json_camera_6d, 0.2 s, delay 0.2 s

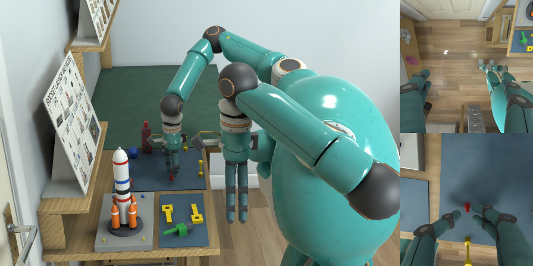R -89 123 1776, 0 90 44, -26 -43 87, 19, tips 0 -19 145, 12 18 147, -12 18 147. L 67 120 1048, 0 90 44, -1 -44 90, 126, tips 0 75 145, 12 -74 147, -12 -74 147. Base. Camera 941, 0 -90 -44
{"right": {"position": [-0.089, 0.123, 1.776], "rotation": [-0.966, 0.119, -0.230, -0.258, -0.428, 0.866], "gripper": 0.019, "thumb": [0.000, -0.019, 0.145], "index": [0.012, 0.018, 0.147], "middle": [-0.012, 0.018, 0.147]}, "left": {"position": [0.067, 0.120, 1.048], "rotation": [-1.000, 0.005, -0.013, -0.014, -0.440, 0.898], "gripper": 0.126, "thumb": [0.000, 0.075, 0.145], "index": [0.012, -0.074, 0.147], "middle": [-0.012, -0.074, 0.147]}, "base": [0.000, 0.000, 0.000]}

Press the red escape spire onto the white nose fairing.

{"right": {"position": [-0.089, 0.132, 1.780], "rotation": [-0.966, 0.117, -0.231, -0.259, -0.428, 0.866], "gripper": 0.019, "thumb": [0.000, -0.019, 0.145], "index": [0.012, 0.018, 0.147], "middle": [-0.012, 0.019, 0.147]}, "left": {"position": [0.067, 0.121, 1.049], "rotation": [-1.000, 0.006, -0.012, -0.014, -0.440, 0.898], "gripper": 0.126, "thumb": [0.000, 0.075, 0.145], "index": [0.012, -0.074, 0.147], "middle": [-0.012, -0.074, 0.147]}, "base": [0.000, 0.000, 0.000]}
